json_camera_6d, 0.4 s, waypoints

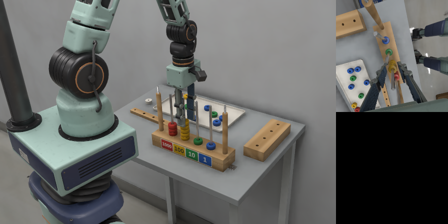R 57 15 1302, 7 87 48, -62 42 -66, 39. Base. Camera 781, -7 -87 -49
{"arm": {"position": [0.057, 0.015, 1.302], "rotation": [0.781, 0.257, -0.568, -0.620, 0.416, -0.665], "gripper": 0.039}, "base": [0.000, 0.000, 0.000]}

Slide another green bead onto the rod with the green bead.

{"arm": {"position": [0.055, -0.083, 1.259], "rotation": [0.782, 0.258, -0.568, -0.620, 0.416, -0.665], "gripper": 0.039}, "base": [0.000, 0.000, 0.000]}
